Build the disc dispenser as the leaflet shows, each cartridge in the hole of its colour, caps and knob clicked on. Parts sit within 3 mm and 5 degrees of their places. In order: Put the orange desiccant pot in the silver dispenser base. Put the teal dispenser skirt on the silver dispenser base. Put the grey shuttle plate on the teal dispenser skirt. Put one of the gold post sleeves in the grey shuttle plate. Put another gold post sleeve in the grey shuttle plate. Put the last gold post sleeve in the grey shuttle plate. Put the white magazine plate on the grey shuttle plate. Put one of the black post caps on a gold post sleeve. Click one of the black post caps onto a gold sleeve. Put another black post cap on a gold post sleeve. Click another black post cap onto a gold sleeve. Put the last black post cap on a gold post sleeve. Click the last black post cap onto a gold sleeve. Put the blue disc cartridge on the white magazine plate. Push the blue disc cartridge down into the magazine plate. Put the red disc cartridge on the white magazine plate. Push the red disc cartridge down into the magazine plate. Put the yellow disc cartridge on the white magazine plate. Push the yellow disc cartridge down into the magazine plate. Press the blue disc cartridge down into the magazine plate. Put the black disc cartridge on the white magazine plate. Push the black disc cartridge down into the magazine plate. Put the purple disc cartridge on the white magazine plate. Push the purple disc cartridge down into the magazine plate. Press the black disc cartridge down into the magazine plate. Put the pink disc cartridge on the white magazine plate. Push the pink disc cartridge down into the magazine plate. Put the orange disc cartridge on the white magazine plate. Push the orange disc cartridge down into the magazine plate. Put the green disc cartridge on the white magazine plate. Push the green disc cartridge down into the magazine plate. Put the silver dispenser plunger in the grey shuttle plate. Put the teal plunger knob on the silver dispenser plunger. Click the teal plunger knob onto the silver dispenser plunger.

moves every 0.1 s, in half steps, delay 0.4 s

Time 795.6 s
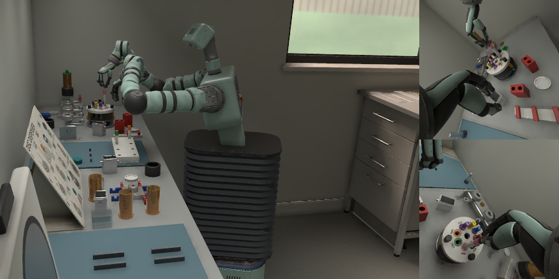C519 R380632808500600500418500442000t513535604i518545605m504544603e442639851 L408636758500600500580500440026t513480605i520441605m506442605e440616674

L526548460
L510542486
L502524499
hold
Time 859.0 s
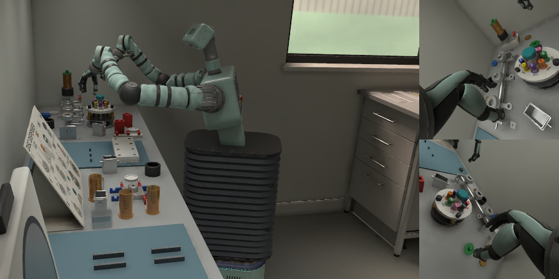C519 R379629842500600500418500442050t513508604i520570605m505571605e448635868 L372629762500600500587500451050t513492604i520429605m505429605e431611693

hold
hold
hold
hold
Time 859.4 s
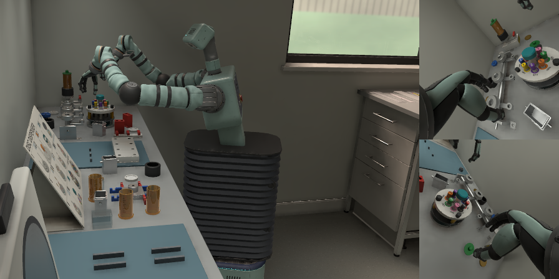C519 R379629842500600500418500442050t513508604i520570605m505571605e448635868 L372629762500600500587500451050t513492604i520430605m505429605e431611693

done
